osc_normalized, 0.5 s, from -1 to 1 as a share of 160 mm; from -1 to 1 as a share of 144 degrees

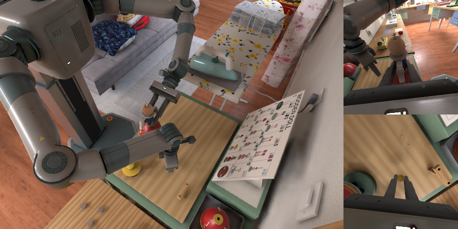R 659 -201 817, 0 0 -100, 51 -86 0, 23. L 515 -99 954, -15 -86 -49, -99 17 0, 38. Base. Camera 802 -530 1664, -24 56 -80, 92 40 1

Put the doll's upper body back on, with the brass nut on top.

[-0.002, -0.002, 0.747, 0.000, 0.000, 0.037, 0.78, 0.000, 0.000, 0.000, 0.000, 0.000, 0.000, 0.55, 0.000, 0.000, 0.000]
